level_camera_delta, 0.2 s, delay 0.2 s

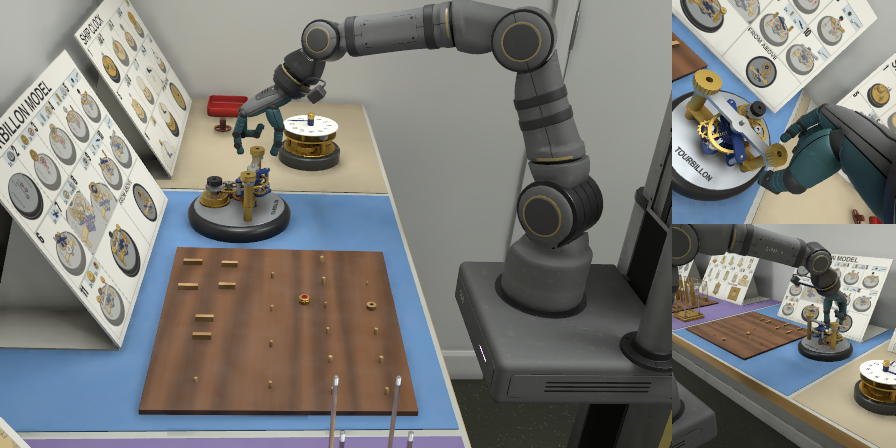R -101 516 1212, 1 100 0, -100 1 0, 27, tips 13 13 104, 13 69 105, 5 37 62. Base. Camera 1477, 3 47 88, 100 -6 0

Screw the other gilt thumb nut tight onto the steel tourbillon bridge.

R499500500500420501498t500499500i500496500m500500500 B500500500
